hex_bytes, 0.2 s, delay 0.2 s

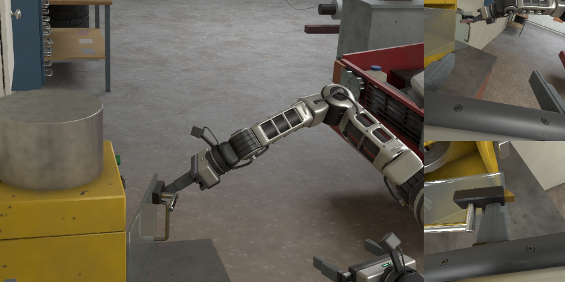R -65 711 1489, -81 59 -1, -2 0 100, 0. L 275 644 1105, -49 11 87, 87 -4 49, 110. Camera 1856, 2 36 93, 100 -5 0

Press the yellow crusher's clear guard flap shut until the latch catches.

8AA81F8FD81E80C7EBFFF8008007FF800800800000
